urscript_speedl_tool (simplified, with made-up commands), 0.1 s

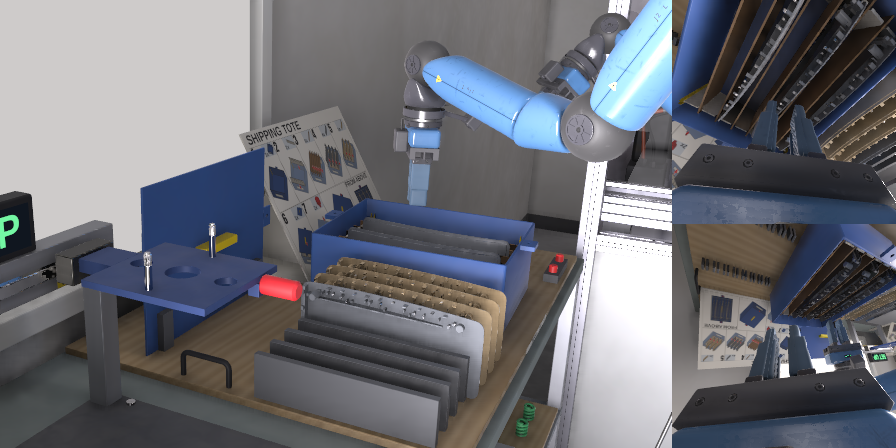R 372 242 1472, -65 75 -12, 18 0 -98, 16. L 151 345 1287, -1 100 0, 1 0 -100, 20. Base. Camera 549, 1 30 95, 100 -3 0

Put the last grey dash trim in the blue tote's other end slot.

right: speedl(in_tool([0.000, 0.000, 0.000, 0.00, 0.00, 0.00]), a=5)
right: rq_move(212)
left: speedl(in_tool([-0.096, 0.191, -0.003, 0.01, -0.01, -1.99]), a=5)
left: rq_move(200)
set_base([0.000, 0.000, 0.00])
